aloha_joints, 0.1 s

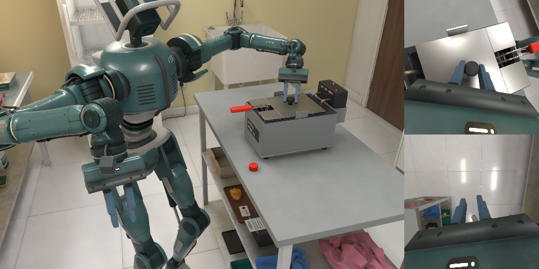R joints 114 71 -98 96 -96 92 46, 492 -442 289, 29 -16 -94, -39 -92 4, 24. L joints 94 98 -92 100 -58 75 -68, 381 440 196, 26 -52 -81, -91 -42 -1, 31. Torso joints 437. Base. Camera 970 -725 779, -58 64 -50, 75 66 -3
[1.633, 1.710, -1.613, 1.743, -1.013, 1.313, -1.179, 0.28, 1.996, 1.240, -1.711, 1.671, -1.679, 1.612, 0.794, 0.22, 0.437, 0.000, 0.000, 0.000]

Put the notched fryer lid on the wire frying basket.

[1.624, 1.710, -1.621, 1.741, -1.011, 1.298, -1.190, 0.01, 1.996, 1.240, -1.711, 1.671, -1.679, 1.611, 0.794, 0.22, 0.437, 0.000, 0.000, 0.000]
